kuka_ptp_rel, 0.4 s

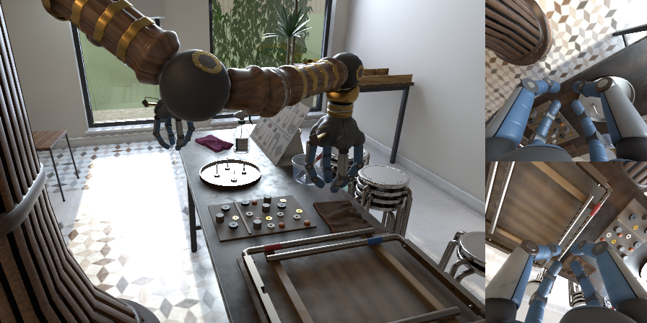R joints 39 54 -79 76 53 -90 -47, 763 -240 263, 0 0 -100, 18 98 0, 34, tips 0 -27 179, 26 0 179, 0 26 179, -26 0 179. L joints 85 60 -129 127 42 -82 -19, 397 289 203, 0 0 -100, -26 97 0, 40, tips 0 30 179, 30 0 179, 0 -30 179, -30 0 179. Torso joints 594. Base. Camera 336 -994 685, 22 89 -40, 97 -24 1

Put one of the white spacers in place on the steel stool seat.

R: PTP_REL {A1 0.04, A2 -0.01, A3 0.01, A4 -0.09, A5 0.03, A6 0.06, A7 -0.11}
R: GRIP(34.1)
L: PTP_REL {A1 -0.11, A2 -0.06, A3 0.04, A4 0.00, A5 -0.03, A6 -0.12, A7 0.09}
SET_base({forward 3.4, left 97.0, turn_left 0.57})
